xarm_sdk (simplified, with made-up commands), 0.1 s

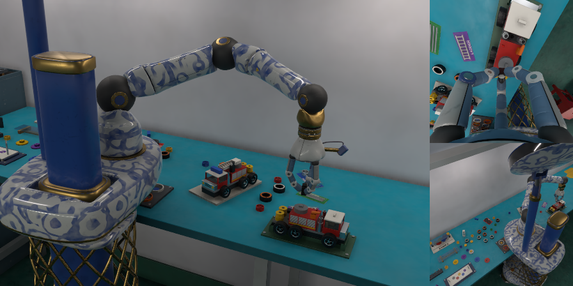R 93 -551 145, 0 -2 -100, -95 32 0, 11, tips 0 -13 146, 12 7 146, -11 7 146. Base. Camera -1096 -694 757, 87 30 -39, 33 -94 2
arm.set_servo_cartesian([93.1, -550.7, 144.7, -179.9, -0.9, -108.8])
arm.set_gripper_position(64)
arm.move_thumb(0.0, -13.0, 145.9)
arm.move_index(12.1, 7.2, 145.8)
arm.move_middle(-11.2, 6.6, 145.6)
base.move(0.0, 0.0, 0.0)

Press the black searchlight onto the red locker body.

arm.set_servo_cartesian([95.3, -574.8, 139.8, -179.9, -1.2, -121.5])
arm.set_gripper_position(0)
arm.move_thumb(0.0, -1.7, 140.5)
arm.move_index(-2.3, -3.2, 136.0)
arm.move_middle(2.0, 0.0, 138.1)
